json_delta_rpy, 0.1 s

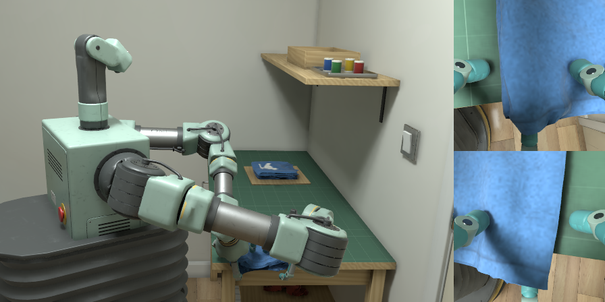R 518 -103 11, 8 63 -77, 61 -64 -46, 81, tips 0 -49 146, 42 24 147, -42 25 147. L 407 -44 12, 48 42 -77, 87 -16 46, 81, tips 0 49 146, 42 -24 147, -42 -24 147. Base. Camera -249 -1009 672, 51 81 -28, 85 -52 3

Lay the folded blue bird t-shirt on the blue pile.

{"right": {"position": {"x": 1.2, "y": 2.3, "z": -0.1}, "grip": 0.58}, "left": {"position": {"x": 1.5, "y": 2.6, "z": -0.2}, "grip": 0.58}}
